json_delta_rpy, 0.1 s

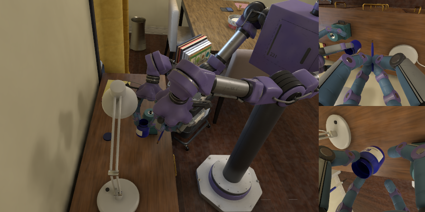R 721 -199 167, 36 35 -87, -93 10 -35, 84, tips 0 -47 178, 57 0 178, 0 57 179, -33 -1 177. L 753 -33 318, -4 -27 -96, -28 93 -25, 2, tips 0 13 179, 12 1 178, 0 -8 179, -10 0 179. Camera 1130 386 926, -47 -57 -68, -82 57 8

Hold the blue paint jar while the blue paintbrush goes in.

{"right": {"position": {"x": 1.0, "y": 15.4, "z": -13.9}, "rotation": {"roll": -0.1, "pitch": 0.1, "yaw": 2.1}, "grip": 0.41}, "left": {"grip": 0.00}}
